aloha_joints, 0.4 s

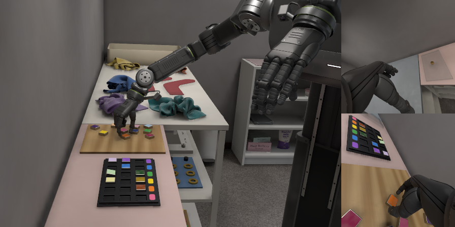R joints -52 55 29 87 99 -31 -47, 278 -568 33, 0 0 -100, 100 7 0, 21, tips 13 16 105, 13 62 106, 5 37 62, -8 34 56, -18 33 50. L joints 133 40 -126 129 73 -63 91, 464 122 360, 0 0 -100, -100 0 0, 81, tips 13 10 103, 18 -89 104, 3 -90 105, -11 -90 102, -24 -88 86. Torso joints 797. Base. Camera 967 425 519, -64 -70 -32, -75 66 5
[2.328, 0.703, -2.192, 2.246, 1.276, -1.095, 1.589, 1.00, 0.013, 0.010, 0.103, 0.018, -0.089, 0.104, 0.003, -0.090, 0.105, -0.011, -0.090, 0.102, -0.024, -0.088, 0.086, -0.910, 0.964, 0.499, 1.512, 1.726, -0.543, -0.827, 0.26, 0.013, 0.016, 0.105, 0.013, 0.062, 0.106, 0.005, 0.037, 0.062, -0.008, 0.034, 0.056, -0.018, 0.033, 0.050, 0.797, 0.000, 0.000, 0.000]

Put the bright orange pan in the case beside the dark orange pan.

[2.328, 0.703, -2.192, 2.246, 1.276, -1.095, 1.589, 1.00, 0.013, 0.010, 0.103, 0.018, -0.089, 0.104, 0.003, -0.090, 0.105, -0.011, -0.090, 0.102, -0.024, -0.088, 0.086, -0.871, 0.954, 0.463, 1.484, 1.730, -0.540, -0.854, 0.00, 0.013, 0.025, 0.104, 0.013, 0.053, 0.105, 0.005, 0.037, 0.063, -0.008, 0.034, 0.056, -0.018, 0.033, 0.049, 0.797, 0.000, 0.000, 0.000]
